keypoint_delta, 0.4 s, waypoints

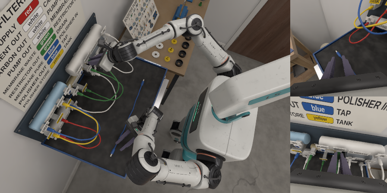R -176 804 497, -65 71 25, 35 0 94, 12. L -27 982 128, -57 70 -42, -60 0 80, 28. Base. Camera 1030, 9 92 37, 100 -10 0

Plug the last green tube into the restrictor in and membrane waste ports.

R513503496502500511494500489 L499500501497500503502500496 B500500500
